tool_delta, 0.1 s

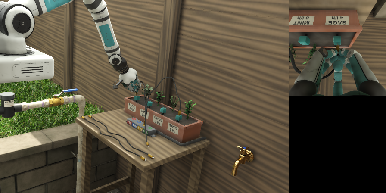R -1 465 1582, 50 75 44, 7 -54 84, 12, tips 0 -15 147, 14 -3 148, 4 4 141, 13 -17 93, -5 -4 141. Camera 1432, 3 31 95, 100 -10 0

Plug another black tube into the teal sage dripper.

R500500502500500500504t500501500i490501496m488486485r500500501l518508484
